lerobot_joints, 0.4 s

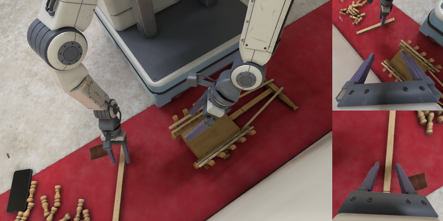R joints 75 120 65 143 34 -6, 452 -515 55, 42 -27 -87, -54 -84 0, 48. L joints -45 82 79 82 27 14, 559 -255 289, -16 -47 -87, -75 63 -21, 80. Torso joints 353. Camera 758 -392 875, -42 15 -89, 52 85 -10
{"right_j1.pos": 74.9, "right_j2.pos": 120.2, "right_j3.pos": 65.1, "right_j4.pos": 143.4, "right_j5.pos": 33.5, "right_j6.pos": -6.3, "right_grip.pos": 60, "left_j1.pos": -45.5, "left_j2.pos": 82.3, "left_j3.pos": 79.4, "left_j4.pos": 82.5, "left_j5.pos": 26.9, "left_j6.pos": 14.3, "left_grip.pos": 100, "t1.pos": 353.5}

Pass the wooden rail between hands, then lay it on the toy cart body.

{"right_j1.pos": 74.9, "right_j2.pos": 117.9, "right_j3.pos": 68.8, "right_j4.pos": 144.8, "right_j5.pos": 34.7, "right_j6.pos": -7.9, "right_grip.pos": 60, "left_j1.pos": -45.4, "left_j2.pos": 80.4, "left_j3.pos": 81.2, "left_j4.pos": 82.1, "left_j5.pos": 26.9, "left_j6.pos": 14.7, "left_grip.pos": 100, "t1.pos": 343.4}
